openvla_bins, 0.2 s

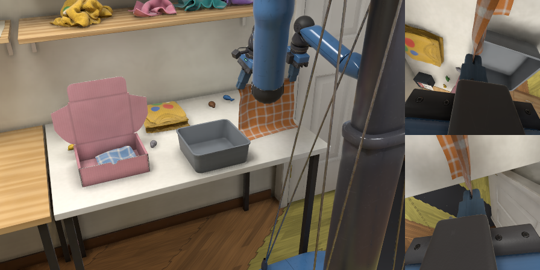R 363 -232 1625, -6 76 64, -36 -62 70, 2. L 148 -192 1550, -31 79 53, 37 61 -70, 2. Base. Camera 1584, -3 -88 -48

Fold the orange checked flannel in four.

123 132 145 123 129 125 0 123 132 144 123 129 126 14 128 128 128
